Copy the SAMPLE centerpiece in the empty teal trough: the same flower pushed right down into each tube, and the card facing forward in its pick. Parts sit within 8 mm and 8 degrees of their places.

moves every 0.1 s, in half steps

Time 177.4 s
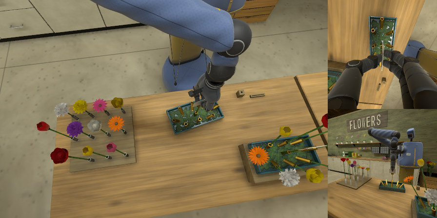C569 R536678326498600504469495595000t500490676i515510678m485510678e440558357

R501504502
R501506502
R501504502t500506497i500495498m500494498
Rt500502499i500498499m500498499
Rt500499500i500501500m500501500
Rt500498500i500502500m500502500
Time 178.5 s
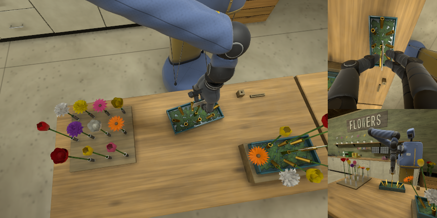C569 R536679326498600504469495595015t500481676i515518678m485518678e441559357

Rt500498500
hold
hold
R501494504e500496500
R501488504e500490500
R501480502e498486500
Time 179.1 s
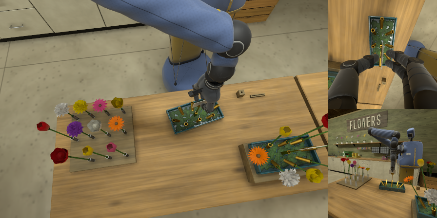C569 R536678326498600504469495595017t500480676i515519678m485519678e441557357

R501470502e498478500
R501462502e496470499
R501454502e496464499
R501448502e496460501
R501446502e498460501
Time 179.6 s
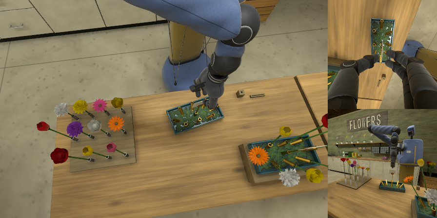C569 R536668326498600504469495595017t500480676i515519678m485519678e441547357

R501454504e498464500
R501456502e498464500
R501460502e499466498
R501456502e498464500
R501456504e496466499
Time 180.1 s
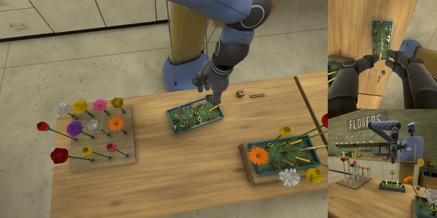C569 R536656326498600504469495595017t500480676i515519678m485519678e441535357

R501456504e496466499
R501458502e499464498
R503458503e499464498
R503456503e498464500
R501460502e496466499
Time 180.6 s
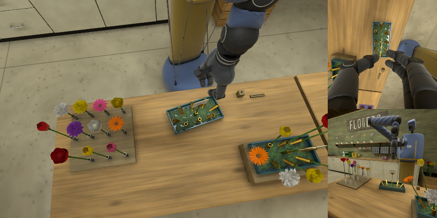C569 R536643326498600504469495595017t500480676i515519678m485519678e441524357

R501458504e496464499
R501454504e496462499
R501454502e496462499
R501454502e496462499
R501454502e498462500
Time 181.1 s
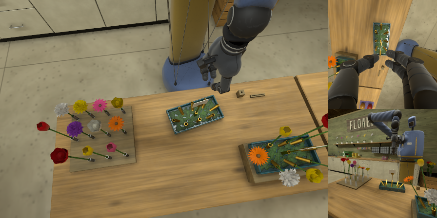C569 R536633326498600504469495595017t500480676i515519678m485519678e441512357

R501456504e498464500
R501458504e496464499
R501456502e496464499
R501456502e498464500
R503464503e499468498
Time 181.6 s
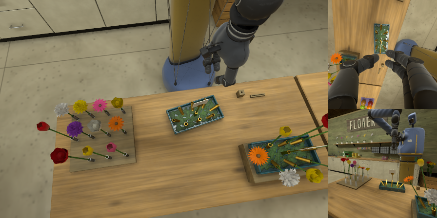C569 R536621326498600504469495595017t500480676i515519678m485519678e441501357

R503474505e499474496
R501482504e497486497
hold
hold
hold
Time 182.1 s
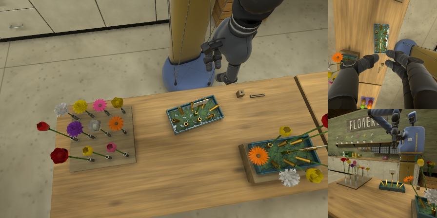C569 R536618326498600504469495595017t500480676i515519678m485519678e441497357

hold
hold
R509506514519506490500
R513518522538512478500
R512528519545514474500
R511530513543516473500
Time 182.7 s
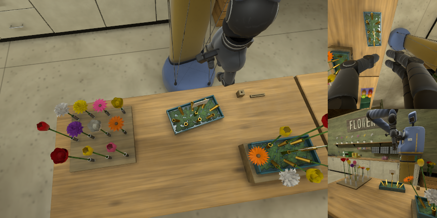C569 R538622330511596526474478594017t500480676i515519678m485519678e435506356

R514532511544518471500e462574495
R513532513544518471500
R510530517544518471500
R510530517544518469500
R507532516542520469500
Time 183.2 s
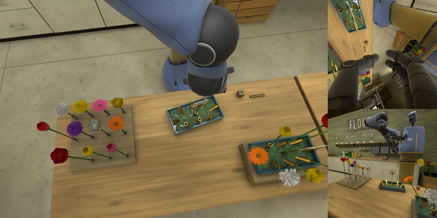C569 R542630333540571557479446582017t500480676i515519678m485519678e426527355

R504532517542520471500
R504530519539518472500e462584514
R504526519535518473500e464576520
R501524521534518477500e462576522
R499522520532518477500e464578531
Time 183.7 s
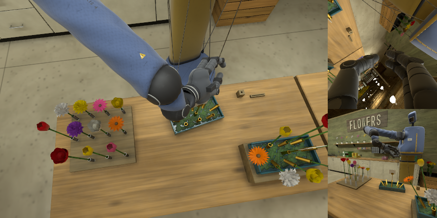C569 R544637338564536568476426562017t500480676i515519678m485519678e417548359

R499522520532518479500e464576532
R498520518527516482500e466570529
R498516516522514485500
R496514516520514486500
R496514516520512486500
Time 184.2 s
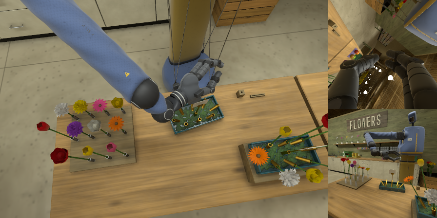C569 R543642342576510564471417547017t500480676i515519678m485519678e408565367

R497512514518512486500
R497512514517512488500
R497512514517510490500
R495512513515510489500
R495512513515510489500
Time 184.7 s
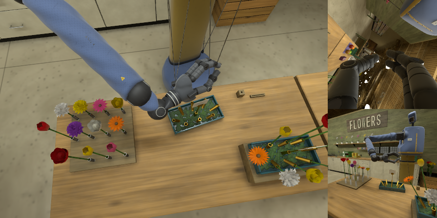C569 R542645344581493558466414537017t500480676i515519678m485519678e404579375

R497510514517510490500
R497510514514510491500
R492512515514510491500
R493512513515510489500
R495512513515510489500
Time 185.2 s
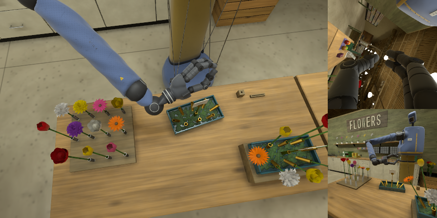C569 R540649347584477549461412528017t500480676i515519678m485519678e400592383

R495512513517510490500
R494510515517510490500
R492512515515510489500
R490512514515510489500
R490512514517510490500
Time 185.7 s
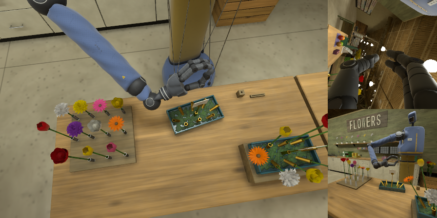C569 R538652350586464537455413519017t500480676i515519678m485519678e398605393

R490514514517510490500
R490514516515510489500e504562546
R486514515517512488500e505564550
R484516515520512486500
R484516517520512486500
